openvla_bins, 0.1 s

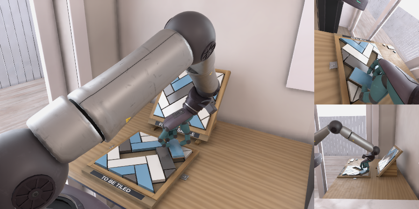R 60 146 827, 1 93 36, -98 8 -17, 21, tips 17 22 107, 17 70 108, 6 45 63, -10 42 56, -22 41 51. Base. Camera 501, 0 -92 -40

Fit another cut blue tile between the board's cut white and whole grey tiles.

128 131 129 128 129 128 15 128 128 128 128 128 128 128 128 128 128 128 128 128 128 128 128 128 128
